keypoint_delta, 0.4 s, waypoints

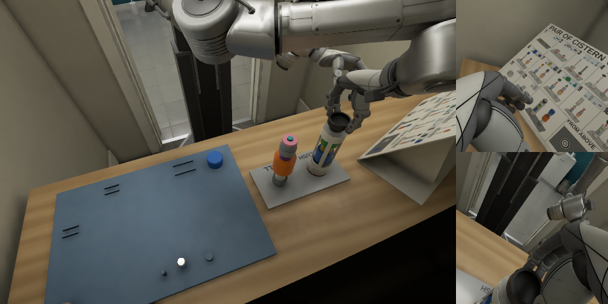R 245 389 393, 0 100 0, -26 0 97, 42, tips 13 17 134, 26 77 135, 7 75 135, -11 44 66. L 376 467 603, 23 46 -86, -97 0 -26, 104, tips 9 10 133, 25 -112 135, 6 -113 135, -11 -113 131. Base. Camera 600, -3 79 61, 100 3 0

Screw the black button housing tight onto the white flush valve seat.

R499500499469500514533501485t501515497i499491498m500492498r500501496 L501500500498501501499500499i500500500m500500500 B500500500
